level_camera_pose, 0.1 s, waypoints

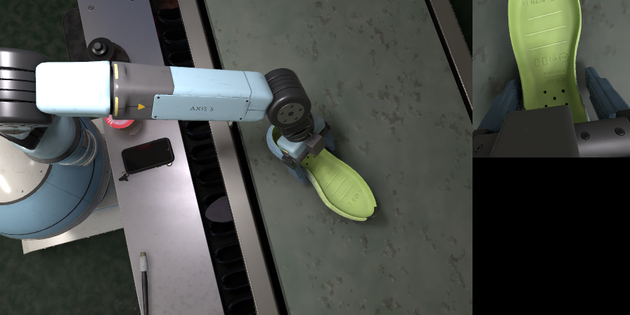R 177 893 168, 40 85 -36, -67 0 -75, 88. Camera 1277, 0 98 19, 100 0 0
R544723292540585464433500425088

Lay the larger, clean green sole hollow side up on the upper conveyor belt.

R544723292540585465433501426094
